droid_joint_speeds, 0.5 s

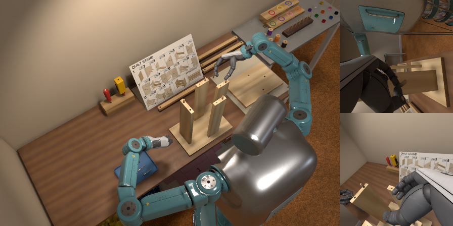R joints 78 52 -39 109 -75 79 -114, 434 -134 1253, -36 73 -58, 93 25 -27, 38, tips 15 20 124, 21 74 125, 4 73 125. L joints 88 78 -92 114 -38 53 53, 404 216 1059, 49 -48 -73, 61 79 -12, 0, tips 18 -38 106, 20 -54 108, 6 -45 63. Torso joints 349. Base. Camera -164 540 2397, 43 -27 -86, -57 -82 -2

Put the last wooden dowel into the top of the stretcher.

[0.00, 0.00, 0.00, 0.00, 0.00, 0.00, 0.00, 0.60, 0.000, 0.000, 0.000, 0.000, 0.000, 0.000, 0.000, 0.000, 0.000, 0.16, -0.23, 0.16, 0.18, 0.31, -0.23, -0.41, 1.00, 0.000, 0.000, 0.000, 0.000, 0.000, 0.000, 0.000, 0.000, 0.000, -0.001, 0.000, 0.000, 0.000]
